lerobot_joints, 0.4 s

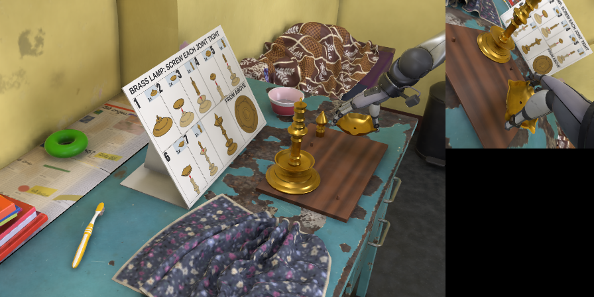R joints 93 118 54 128 36 38 -127, 307 -394 89, -3 1 -100, 95 -32 -3, 81, tips 2 3 105, 18 109 91, -1 103 100, -19 98 96. Torso joints 812. Base. Camera 750 629 734, -8 -83 -55, -100 9 1
{"j1.pos": 92.8, "j2.pos": 118.4, "j3.pos": 54.0, "j4.pos": 127.5, "j5.pos": 36.3, "j6.pos": 38.4, "j7.pos": -126.8, "grip.pos": 100, "thumb_x.pos": 1.8, "thumb_y.pos": 2.5, "thumb_z.pos": 104.9, "index_x.pos": 17.7, "index_y.pos": 108.8, "index_z.pos": 91.0, "middle_x.pos": -0.8, "middle_y.pos": 103.3, "middle_z.pos": 100.0, "ring_x.pos": -19.4, "ring_y.pos": 98.3, "ring_z.pos": 95.9, "t1.pos": 811.8, "forward.pos": 0.0, "left.pos": 0.0, "turn_left.pos": 0.0}

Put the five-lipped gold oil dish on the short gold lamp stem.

{"j1.pos": 96.3, "j2.pos": 112.4, "j3.pos": 72.7, "j4.pos": 133.3, "j5.pos": 54.9, "j6.pos": 57.8, "j7.pos": -131.2, "grip.pos": 94, "thumb_x.pos": -0.1, "thumb_y.pos": 18.1, "thumb_z.pos": 105.8, "index_x.pos": 17.8, "index_y.pos": 108.3, "index_z.pos": 90.4, "middle_x.pos": 0.8, "middle_y.pos": 98.0, "middle_z.pos": 102.1, "ring_x.pos": -18.7, "ring_y.pos": 90.2, "ring_z.pos": 98.8, "t1.pos": 811.9, "forward.pos": 0.0, "left.pos": -0.1, "turn_left.pos": 0.0}
